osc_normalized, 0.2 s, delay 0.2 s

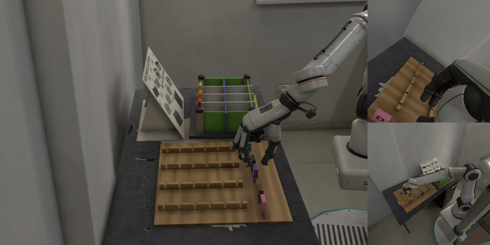R 481 419 162, 7 0 -100, 99 15 7, 29, tips 21 41 177, 34 91 179, 9 92 178, -14 57 93, -30 56 85. Base. Camera 462 1778 941, 16 -89 -43, -99 -16 -3

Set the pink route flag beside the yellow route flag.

[-0.040, 0.114, -0.103, 0.000, 0.000, 0.000, 0.57, 0.000, 0.000, 0.000, 0.000, 0.000, 0.000, 0.000, 0.000, 0.000, 0.000, 0.000, 0.000, 0.000, 0.000, 0.000, 0.000, 0.000, 0.000]
